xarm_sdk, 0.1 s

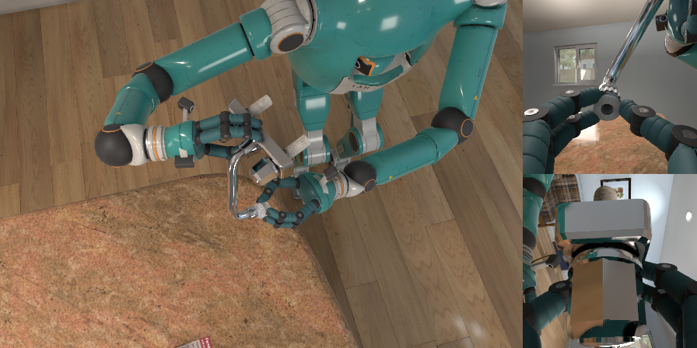R 393 -391 1210, 20 98 4, 1 -4 100, 43, tips 0 -31 145, 12 30 146, -12 29 146. L 472 -383 1074, 20 -92 34, -97 -23 -6, 16, tips 0 16 145, 12 -16 146, -12 -17 146. Camera 752 -471 1895, -39 10 -92, 24 97 1
right.set_servo_cartesian([393.1, -390.8, 1210.0, 87.8, -1.1, 168.5])
right.set_gripper_position(292)
right.move_thumb(0.0, -31.0, 145.1)
right.move_index(11.5, 30.2, 146.3)
right.move_middle(-11.5, 28.8, 146.4)
left.set_servo_cartesian([472.2, -383.1, 1074.2, -10.5, -70.0, 113.3])
left.set_gripper_position(105)
left.move_thumb(0.0, 16.3, 144.5)
left.move_index(11.5, -16.1, 145.9)
left.move_middle(-11.5, -16.6, 145.9)

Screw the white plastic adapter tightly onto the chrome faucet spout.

right.set_servo_cartesian([393.1, -390.4, 1210.4, 87.9, -1.1, 168.5])
right.set_gripper_position(195)
right.move_thumb(0.0, 2.3, 131.7)
right.move_index(11.5, 3.1, 137.6)
right.move_middle(-11.5, 2.8, 137.6)
left.set_servo_cartesian([471.4, -384.0, 1074.1, -56.0, -51.8, 164.7])
left.set_gripper_position(6)
left.move_thumb(0.0, 5.8, 140.1)
left.move_index(11.5, -6.8, 142.6)
left.move_middle(-11.5, -8.6, 143.2)
